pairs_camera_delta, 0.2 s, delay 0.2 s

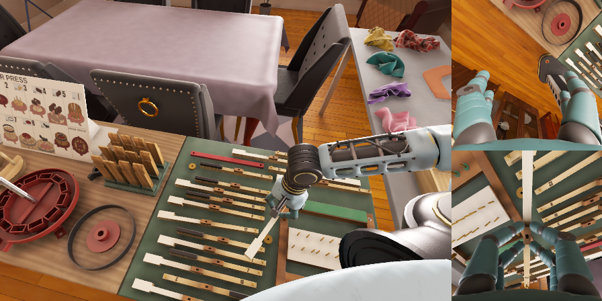R 161 163 636, 0 60 80, -78 -50 37, 7, tips 19 -11 131, 19 12 131, -19 11 131, -19 -11 131. L -489 204 295, 0 61 79, 91 -33 25, 112, tips 19 66 131, 19 -66 131, -19 -66 131, -19 66 131. Base. Camera 729, 0 -61 -79

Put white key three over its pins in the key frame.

R: position x=+58 y=+46 z=-24 rotation rx=-0.2 ry=-14.1 rz=-19.3 grip=-7 thumb thumb_x=+0 thumb_y=+7 thumb_z=-2 index index_x=+0 index_y=-10 index_z=-4 middle middle_x=+0 middle_y=-9 middle_z=-3 ring ring_x=+0 ring_y=+9 ring_z=-3 | L: position x=+0 y=+0 z=-1 rotation rx=+0.0 ry=+0.0 rz=+0.0 | base forward=+0 left=+0 turn_left=+0.0
